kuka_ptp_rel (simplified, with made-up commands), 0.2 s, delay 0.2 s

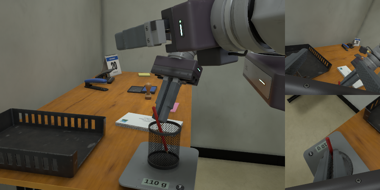R joints -44 42 103 68 11 96, 401 210 149, 24 48 -85, 90 -44 0, 6. L joints 67 44 92 64 101 45, 392 382 345, 64 -75 -17, -75 -66 9, 110. Torso joints 570. Camera 340 787 372, 17 -94 -28, -98 -19 2

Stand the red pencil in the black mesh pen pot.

R: GRIP(36.4)
